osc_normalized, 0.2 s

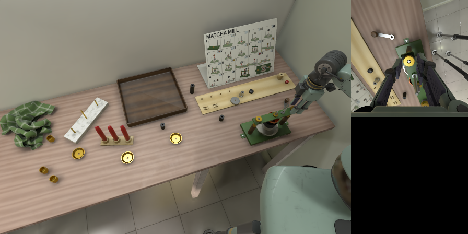R 599 -55 167, 0 -1 -100, -99 -13 0, 32. Base. Camera 30 364 941, 50 8 -86, 14 -99 -1

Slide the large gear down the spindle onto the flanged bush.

[0.023, 0.051, 0.194, 0.000, 0.001, 0.026, 0.46, 0.000, 0.000, 0.000]
